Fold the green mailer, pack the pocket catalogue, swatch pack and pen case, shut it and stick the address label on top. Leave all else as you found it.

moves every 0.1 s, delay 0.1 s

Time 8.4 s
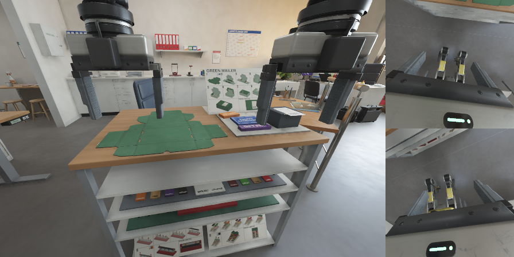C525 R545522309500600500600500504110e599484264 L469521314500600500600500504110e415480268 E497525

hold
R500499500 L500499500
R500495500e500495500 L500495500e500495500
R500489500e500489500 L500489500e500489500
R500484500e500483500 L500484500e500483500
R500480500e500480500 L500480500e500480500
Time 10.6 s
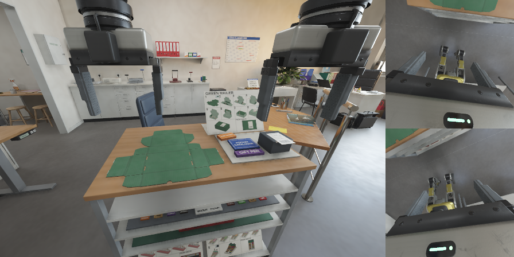C525 R545520309500600500600500504110e598483264 L469519314500600500600500504110e416479267 E497525

R500481500e500480500 L500481500e500480500
R500481500e500480500 L500480500e500480500
R500480500e500480500 L500480500e500480500
R500482500e501481500 L500482500e499480500
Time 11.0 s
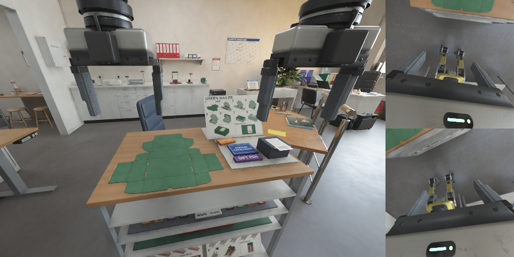C525 R545520309500600500600500504110e598484264 L469520314500600500600500504110e416480267 E497525

R500486500e502481500 L500486500e498481500
R500491500e502487500 L500491500e498487501
Le499495500
hold
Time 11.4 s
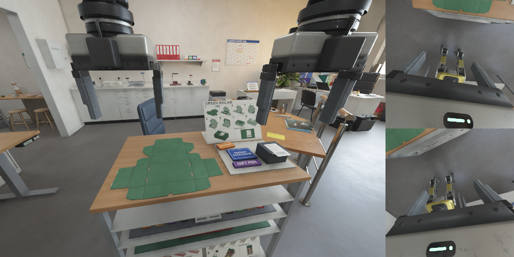C525 R545522309500600500600500504110e599484264 L469522314500600500600500504110e415480268 E497525

hold
hold
hold
hold
L501500500500500499500
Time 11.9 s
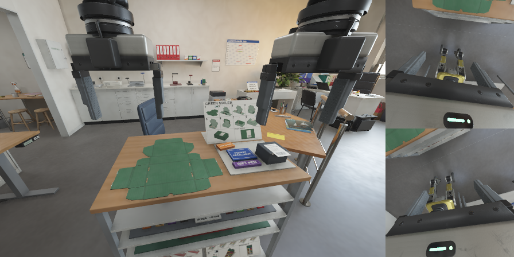C525 R545522309500600500600500504110e599484264 L469521314500600500600500504110e415480268 E497525

L505501500500499497500
L510503499499498494500
L516504499498497491500
L521505498497495488500
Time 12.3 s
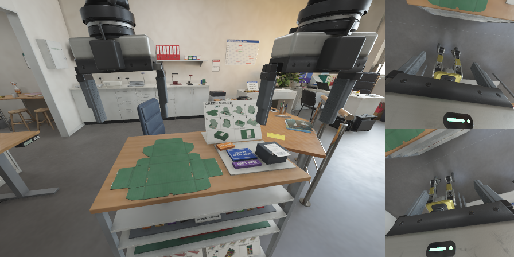C525 R545522309500600500600500504110e599484264 L473522314509600499599491507110e414481269 E497525

L526504497496494485500
L531502496494492482500
L535499495492490479500
L538495493490489477500
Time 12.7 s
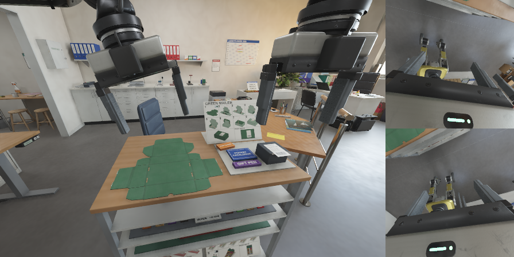C525 R545522309500600500600500504110e599484264 L486523312535594493592467521110e412485272 E497525

L539490492488487475500
L540484493484484473500
L538477495480482471500e487521511
L534469498475481470500e486524511
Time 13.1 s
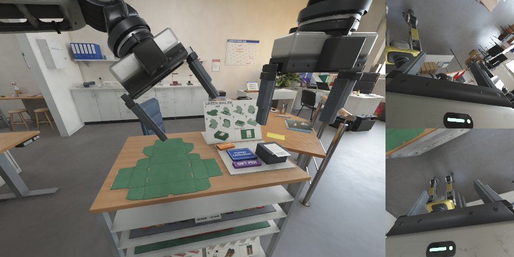C525 R545522309500600500600500504110e599484264 L501518310566574487571446545110e409490275 E497525

L529463501471480469500e486524510
L522458506467479469500e486525508
L513454513463479469500e485526506
L503454521459479469500e485528505
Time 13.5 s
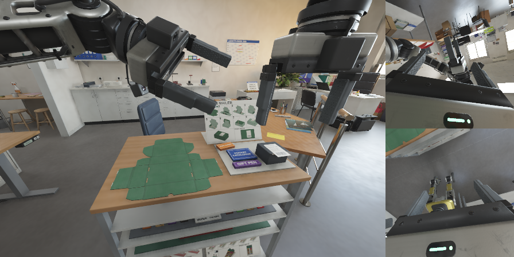C525 R545522309500600500600500504110e599484264 L513502311594531488526454585110e403500279 E497525

L493456529455480469500e485528504
L483462536452481469500e485529502
L473471543450482469500e485529500
L464482547448483469500e485530498
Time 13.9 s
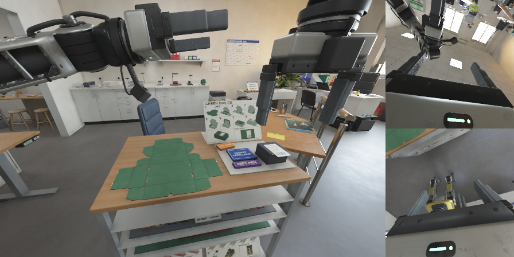C525 R545522309500600500600500504110e599484264 L507483327596480518488528595110e395515280 E497525

L458494549448484469500
L454508549448485469500
L451523546448486470500
L450535540449485470500
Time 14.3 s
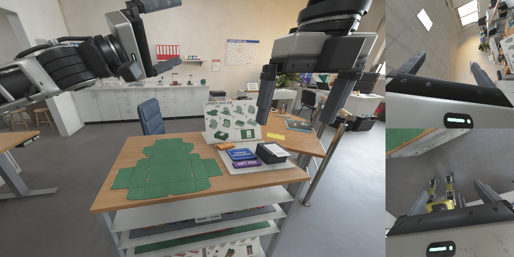C525 R545522309500600500600500504110e599484264 L487486348575472560500590543110e389526278 E497525

L451546533450485471500
L453555524452485473500e488522488
L455560514454484475500e490519488
L458564504455483477500e492518488
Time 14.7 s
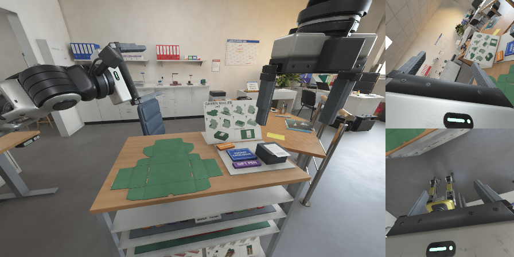C525 R545522309500600500600500504110e599485264 L468506358553496584534593484110e385535274 E497525

L462565495457483479500e490516486
L466563486460483482500e491514486
L469560478463482485500e493512487
L473555473466482488500e493510487
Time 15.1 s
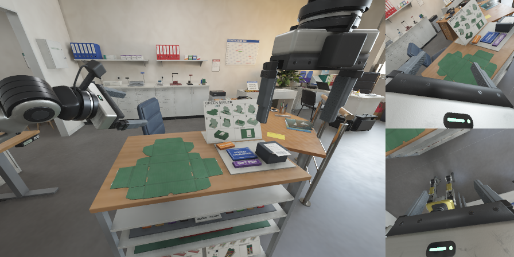C525 R545521309500600500600500504110e599484264 L452533354536537586567554449110e381541268 E497525

L476550469468483490500e494508488
L478545467471484492500e495507489
L480538466474486495500e495506489
L482532467477487497500e496505491
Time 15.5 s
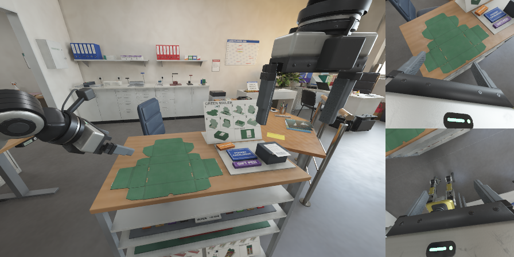C525 R545522309500600500600500504110e599484264 L441556338523572566587516453110e377546260 E497525

L485526469480488498500e497503492
L487521472483490499500e498504493
L489516475486492499500e498502493
L491512480488493500500e498502496
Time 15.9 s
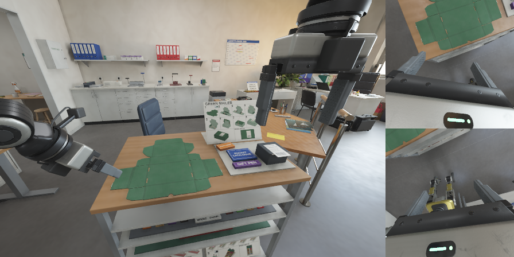C525 R545522309500600500600500504110e599485264 L435566326516586548594502465110e376548256 E497525

L494508485491495501500e499501499
L496505491495497501500e500501499
L498502495498498500500
hold
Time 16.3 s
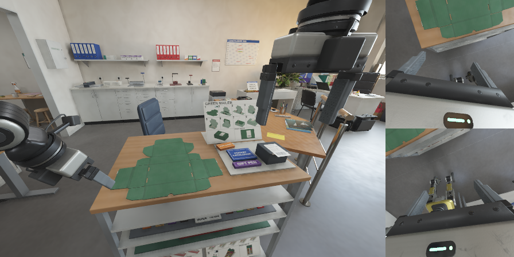C525 R545522309500600500600500504110e599485264 L433569321513590541595500470110e376548256 E497525

hold
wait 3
R499500500
R496502500500500502500
R490504501500500505500
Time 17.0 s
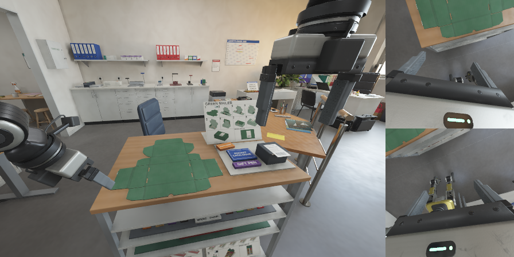C525 R545522309500600500600500504110e599485264 L433569321513590541595500470110e376548256 E497525

R485505501499500507500
R480506500499500510500
R475507499498500512500
R470506499498501515500
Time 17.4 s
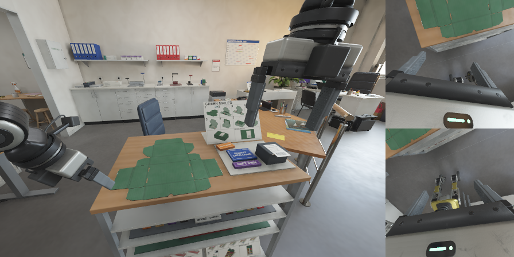C525 R539525309490599499599510504110e600486266 L433569321513590541595500470110e376548256 E497525

R465505498497502518500e504514512
R462503496495502520500e505516513
R459500495494503522500e505516513
R457495494492505524500e506517512
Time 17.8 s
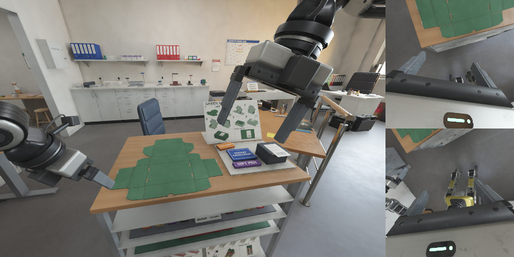C525 R522526307461592493592539500110e601493272 L433569321513590541595500470110e376548256 E497525

R457490493490507526500e507520512
R458483493488509528500e508522512
R461477494485510529500e508523511
R465471497482511530500e508525511
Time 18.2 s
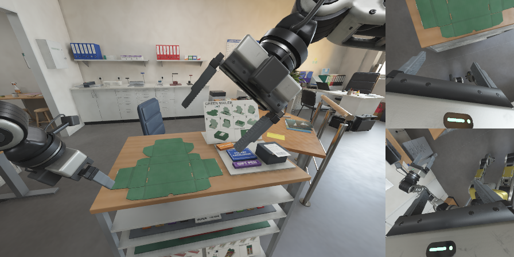C525 R503521305428568487569570482110e604501277 L433568321513590541595500470110e376548256 E497525

R471466501480513531500e508527510
R478462506477514532500e509528508
R487459511474515531500e509529506
R496459518472516531500e509529504
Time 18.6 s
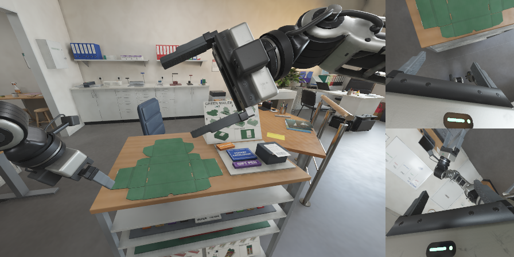C525 R492506306404525489527580447110e607513281 L433568321513590541595500470110e376548256 E497525

R504461526468517531500e509530503
R513464533463517530500e508529502
R522469540456516530500
R529477546449514532500
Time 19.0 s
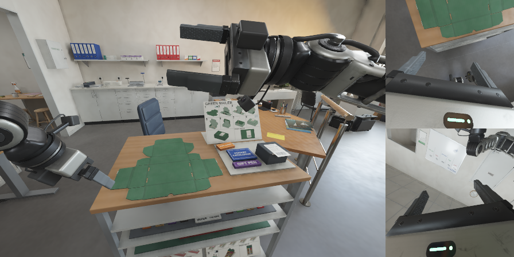C525 R493491316402485509484552416110e610522282 L433568321513590541595500470110e376548256 E497525

R535488551444511534500
R539501553442510535500
R542514551441509536500e504520497
R543528546442509537500
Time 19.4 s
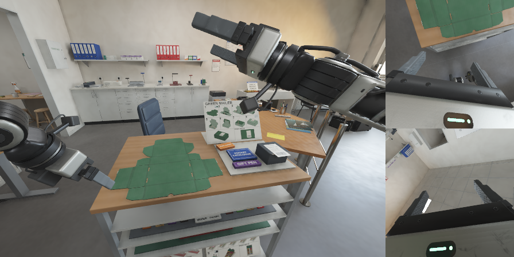C525 R508486337421465550464462415110e612532281 L433569321513590541595500470110e376548256 E497525

R542539540444510537500 L500500500
R540550533446512536500
R537557523448513534500e503516495
R535561512451514532500e503517494
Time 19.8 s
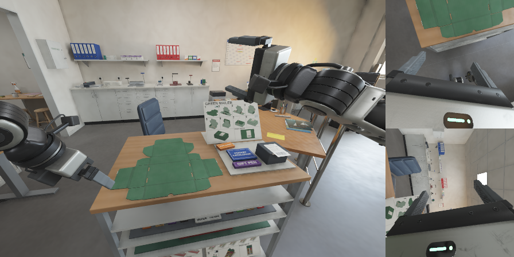C525 R528505356449492586503400492110e614542278 L433569321513590541595500470110e376548256 E497525

R532563502454516529500e502514494
R528563494456518526500e503512494
R525559486459518523500e502512494
R523555480462519520500e501512495
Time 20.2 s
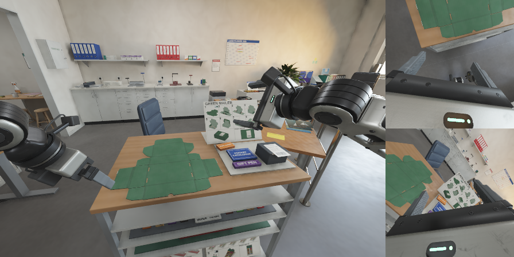C525 R541533355465535587549427548110e616548275 L433569321513590541595500470110e376548256 E497525

R521550475465519516500e503510494
R518545472469518513500e502509494
R516538471472517510500e501508495
R515532471475515507500e500506496
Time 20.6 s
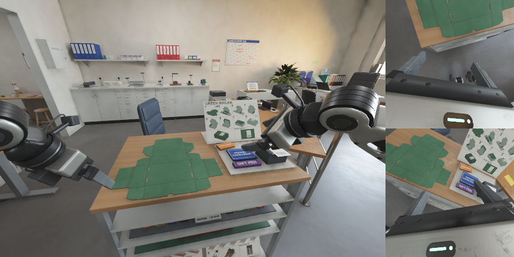C525 R550553344475568569577470557110e617552272 L433568321513590541595500470110e376548256 E497525

R513527472478514505500e501506496
R511521475481512504500e502505496
R510516478484510503500e501504497
R508513481487508502500e499505498
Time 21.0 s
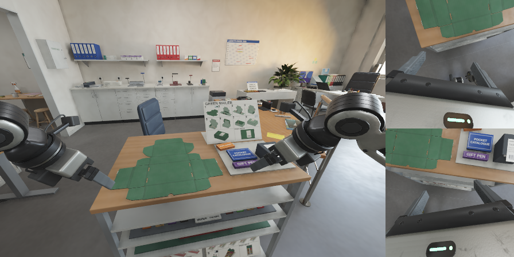C525 R555563334480584551588491547110e618554270 L433569321513590541595500470110e376548256 E497525

R506509486491507501500e500502498
R504506490494504500500e500500499
R502503495496502500500
R501501498
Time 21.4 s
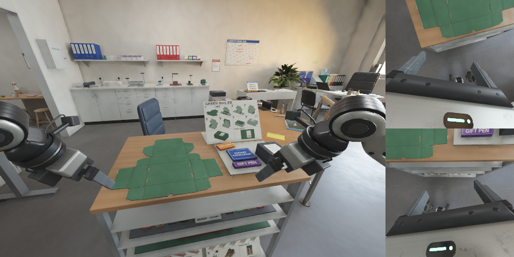C525 R558568327483590540592500539110e618555269 L433569321513590541595500470110e376548256 E497525

hold
hold
hold
B500500495
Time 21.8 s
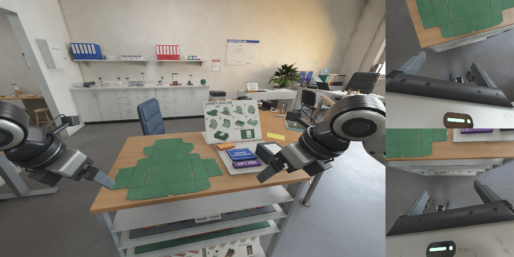C525 R558568326483591539592500538110e618555269 L433569321513590541595500470110e376548256 E497525

B500500483
B500500467
L501500501 B500500452
R501500500 B500500441
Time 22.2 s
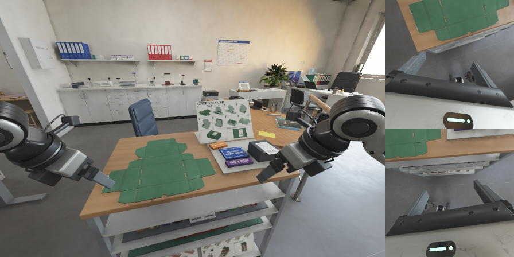C525 R558568326483591539592500538110e618555269 L433569321513590541595500470110e376548256 E497525

L501500500 B500500434
R501500499 B500500432
B500500434
L500500500 B500500441
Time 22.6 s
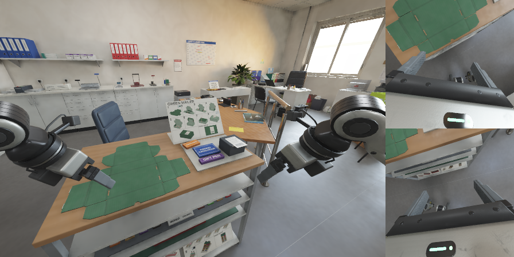C525 R558568326483591539592500538110e618555268 L433569321513590541595500470110e376548256 E497525

B500500452
R499500501 B500500467
B500500483
L499500499 B505500495
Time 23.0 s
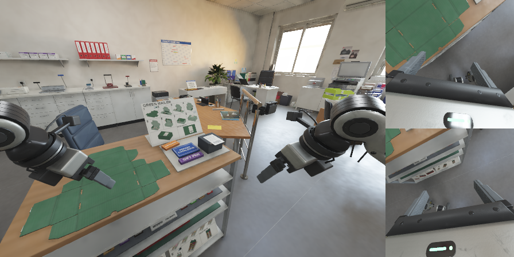C525 R558568326483591539592501538110e618555269 L433569321513590541595500470110e376548256 E497525

R499500500 L498500499 B516500500
B532500501
L500502503499500500500 B545500500
R500502503 B554500500
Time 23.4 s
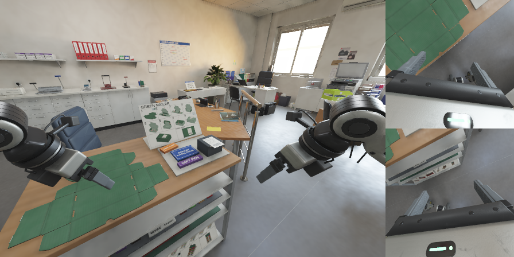C525 R558568326483590539592500538110e618555269 L433569321513590541595500470110e376548256 E497525

B556500500
B552500500
B543500499
B530500500
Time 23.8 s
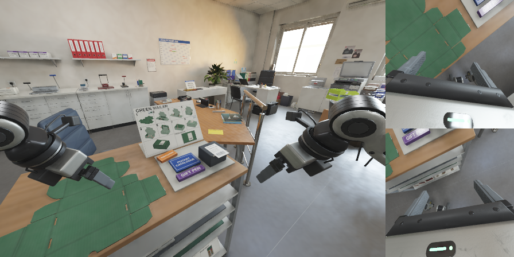C525 R558568326483591539592500538110e618555266 L433569321513591540595500470110e376548253 E497525

B515500500
B503500505
B498500516
B498500531
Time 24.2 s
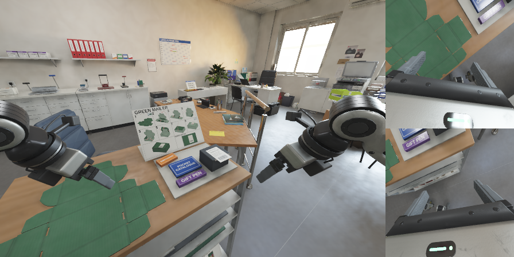C525 R558568327483591539592500538110e618555269 L433569321513591540595500470110e376548256 E497525

R498500501 L499500500 B500500545
B501500557
L499500500 B501500565
B500500570
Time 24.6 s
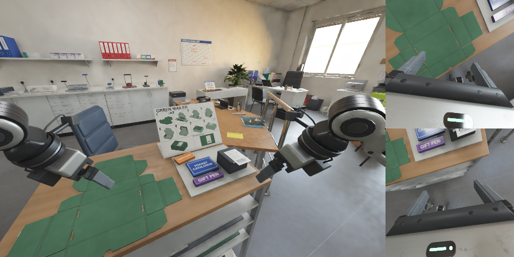C525 R558568327483591539592500538110e619555266 L433569321513591540595500470110e377548259 E497525

L499500499 B500500572
B500500571
L500500500 B501500566
B500500558
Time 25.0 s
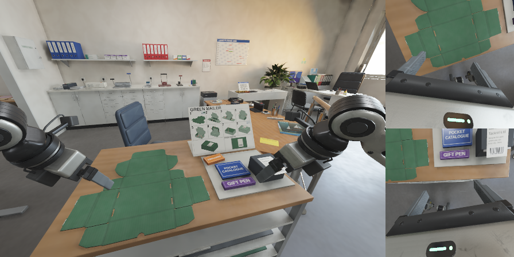C525 R558568327483591539592500538110e618555269 L433569321513591540595500470110e376548255 E497525

B500500547
B500500534
L501500500 B500500520
L501500501
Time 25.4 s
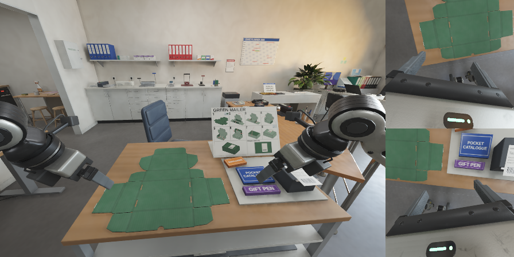C525 R558568327484591539592500538110e618555269 L433569321513591540595500470110e376548256 E497525

R501500499 L501500501
hold
hold
L500500500
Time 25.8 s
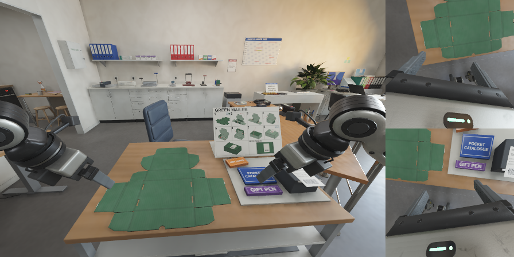C525 R558568326483591539592500538110e618555269 L433569321513591540595500470110e376548256 E497525

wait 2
E501506
E503526
E506554
E508577
E509580
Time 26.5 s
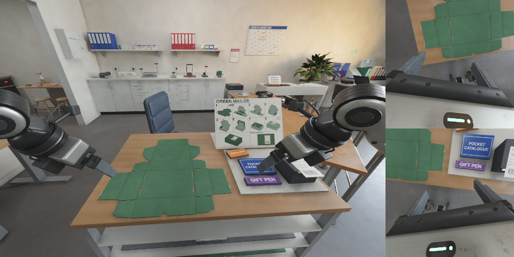C533 R560565326484591539593500537110e618552268 L434566323513591540595500469110e376545259 E498532

E507559
hold
hold
hold
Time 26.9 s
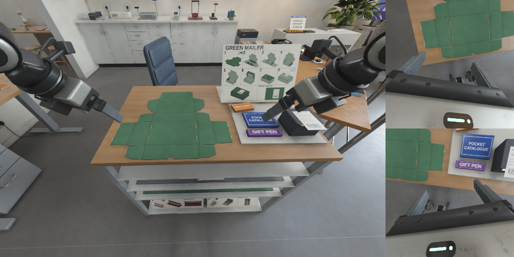C547 R562560327485591540594500534110e620547267 L437561327514591540594500466110e377540265 E500546

hold
hold
hold
R489512519501501500482 L495515522501494500478
R478525537502502501463 L491530543503488500460
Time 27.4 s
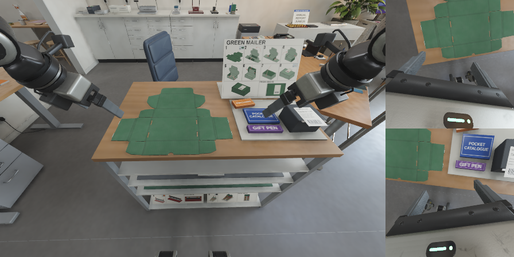C547 R562561328485590540594500534110e620547268 L437561329514590540594500467110e377540265 E500547

R473531546502503501500 L489537553503486500468
R474530545503503500478 L489536551504485500474
R474529544504503500500 L489535550504485500500
R473530544504503501482 L489535551504486499478
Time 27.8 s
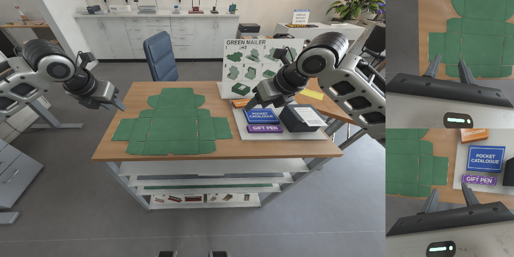C547 R551574347486589543595500530055e609555279 L432577350505589546599501488044e383548272 E500547

R473530545503502501500 L488536551504486500500
R474530544503502501481 L488536551504485500479
R474530544504503501500 L489535551504485500500
R474530545504503501482 L490532547504486500500
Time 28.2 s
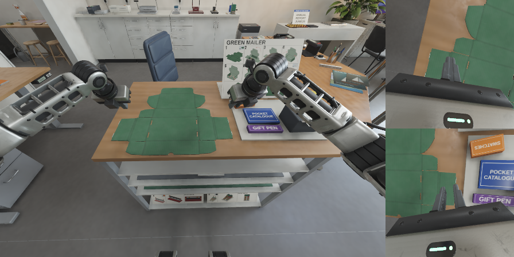C547 R539587366487587547596500527018e595561289 L427592372495587550600500509000e393555282 E500547

R474529545503503500500 L493520529503491500500
R476527541503502500500 L497507510
R485516525
R495505508502501500500
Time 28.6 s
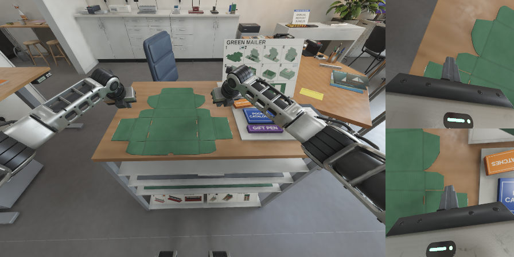C547 R529599384488585551597500524000e576563297 L425600382490585552598500519000e402559288 E500547

hold
hold
R500519503 L500518502e502503500
R501536504 L500535504e506508500
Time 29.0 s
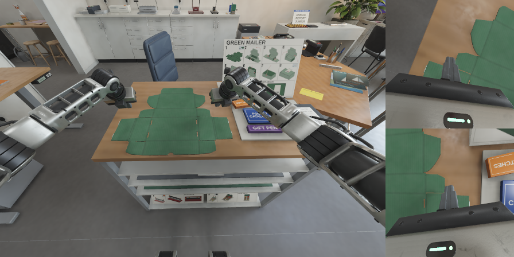C547 R528602385488585552597500523000e575564297 L425602383490585552598500519000e402559288 E500547

R501536503 L500536503
R500525500 L500525500
R500515495 L500514495
R500508490 L500508490
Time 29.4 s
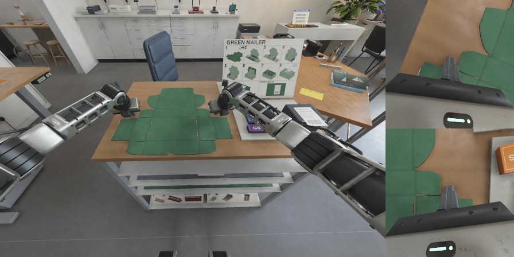C547 R529614385488585552597500523000e573567296 L425614383490585552598500519000e404562288 E500547

R498502485 L498503485
R495501479 L495502479
R492502472e515507489 L492502471
R491503466 L490502465
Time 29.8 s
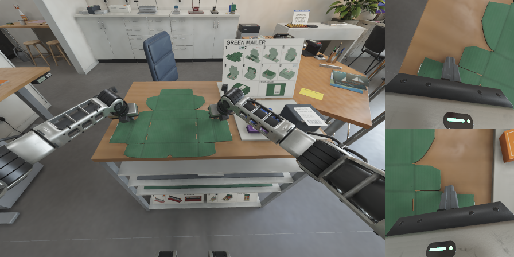C547 R527614378488584552597500523000e576571292 L424614376490584553598500519000e400564283 E500547

R491503462 L490502462
R491504462 L490502462
R491504465 L490502464
R492504468 L492502469
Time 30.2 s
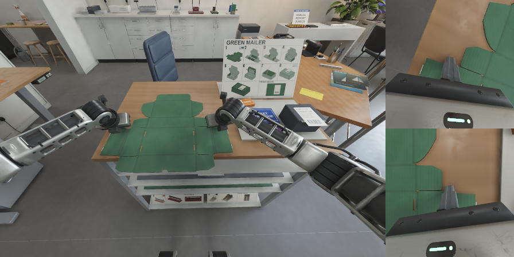C547 R523614361488584552597500523000e583576285 L419614359490584553598500519000e387562269 E500547

R495502481 L495502481
R498500493 L498500493
R500493502 L499493502
R500483506 L499483506
